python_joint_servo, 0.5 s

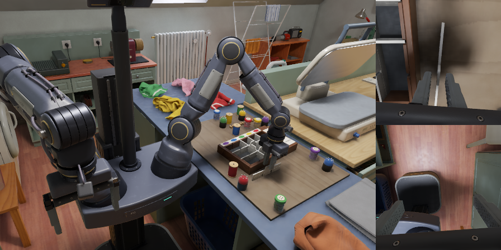R joints 6 1 17 97 -20 86 13, 371 -247 1136, 0 0 -100, 0 -100 0, 110. L joints 35 10 -15 112 -15 44 49, 274 486 919, -1 0 -100, 100 -3 -1, 22. Torso joints 515. Base. Camera 813 -304 1598, -71 49 -50, 55 84 4
right.servo_j([0.100, 0.019, 0.289, 1.701, -0.350, 1.496, 0.230])
right.gripper.move(0.110)
left.servo_j([0.602, 0.174, -0.269, 1.952, -0.263, 0.775, 0.847])
left.gripper.move(0.022)
torso.move(0.515)
base.move(0.000, 0.000, 0.000)

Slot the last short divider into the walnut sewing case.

right.servo_j([0.099, 0.019, 0.289, 1.699, -0.350, 1.498, 0.230])
left.servo_j([0.674, 0.234, -0.221, 1.979, -0.274, 0.673, 0.861])
